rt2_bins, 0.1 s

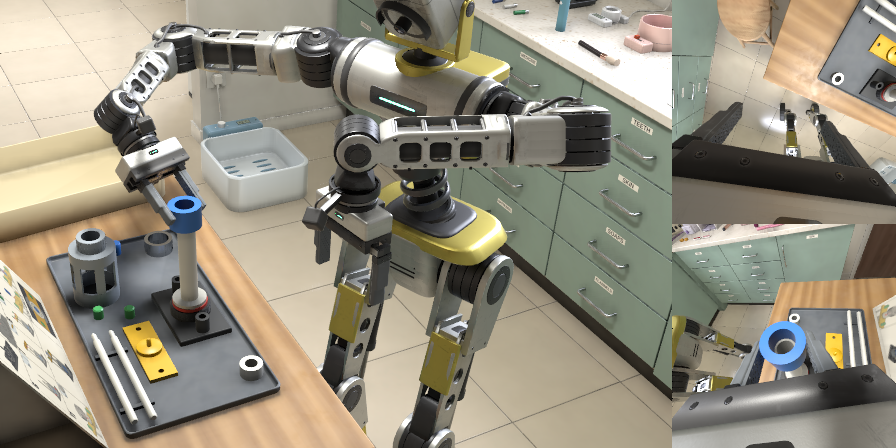R 431 -194 1064, 5 82 -57, 100 -7 0, 54. L 456 177 1127, 0 0 -100, -21 -98 0, 110. Camera 1332 833 1909, -66 -52 -54, -64 77 4

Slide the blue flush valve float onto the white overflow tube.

0 128 128 117 128 128 128 136 128 128 128 128 128 128 0
